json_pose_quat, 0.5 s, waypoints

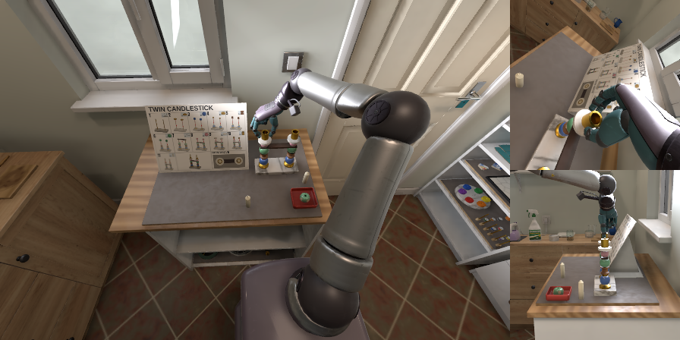R 610 67 228, 0 -1 -100, 10 100 -1, 31, tips 15 23 124, 23 69 125, 7 69 125, -10 40 66, -21 39 59. Base. Head -4 52. Camera 18 147 753, 62 -4 -78, -7 -100 0
{"arm": {"position": [0.610, 0.067, 0.228], "rotation": [0.002, 0.049, 0.999, -0.003], "gripper": 0.031, "thumb": [0.015, 0.023, 0.124], "index": [0.023, 0.069, 0.125], "middle": [0.007, 0.069, 0.125], "ring": [-0.010, 0.040, 0.066], "little": [-0.021, 0.039, 0.059]}, "base": [0.000, 0.000, 0.000], "head": [-0.071, 0.901]}

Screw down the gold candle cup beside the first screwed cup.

{"arm": {"position": [0.611, 0.066, 0.228], "rotation": [0.001, -0.197, 0.980, 0.001], "gripper": 0.020, "thumb": [0.016, 0.033, 0.122], "index": [0.023, 0.064, 0.124], "middle": [0.007, 0.064, 0.124], "ring": [-0.010, 0.040, 0.064], "little": [-0.021, 0.040, 0.058]}}
